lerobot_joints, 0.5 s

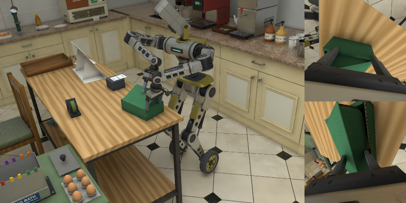R joints 112 5 -113 104 -106 68 12, 451 40 922, 52 3 -85, -85 -4 -52, 55. L joints 102 39 -112 84 -67 67 -49, 511 168 891, 1 -26 -97, 100 4 0, 100. Torso joints 352. Base. Camera 1568 1429 1781, -57 -68 -46, -74 67 -8
{"right_j1.pos": 112.2, "right_j2.pos": 5.5, "right_j3.pos": -112.7, "right_j4.pos": 104.4, "right_j5.pos": -105.9, "right_j6.pos": 68.2, "right_j7.pos": 11.6, "right_grip.pos": 50, "left_j1.pos": 102.3, "left_j2.pos": 39.3, "left_j3.pos": -111.6, "left_j4.pos": 84.3, "left_j5.pos": -67.2, "left_j6.pos": 67.3, "left_j7.pos": -48.9, "left_grip.pos": 91, "t1.pos": 351.9, "forward.pos": 0.0, "left.pos": 0.0, "turn_left.pos": 0.0}

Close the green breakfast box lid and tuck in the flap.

{"right_j1.pos": 110.3, "right_j2.pos": 3.8, "right_j3.pos": -115.3, "right_j4.pos": 108.2, "right_j5.pos": -109.1, "right_j6.pos": 67.6, "right_j7.pos": 18.1, "right_grip.pos": 49, "left_j1.pos": 101.1, "left_j2.pos": 38.6, "left_j3.pos": -112.6, "left_j4.pos": 84.1, "left_j5.pos": -68.5, "left_j6.pos": 66.0, "left_j7.pos": -48.6, "left_grip.pos": 91, "t1.pos": 350.3, "forward.pos": -0.1, "left.pos": 0.0, "turn_left.pos": 0.0}
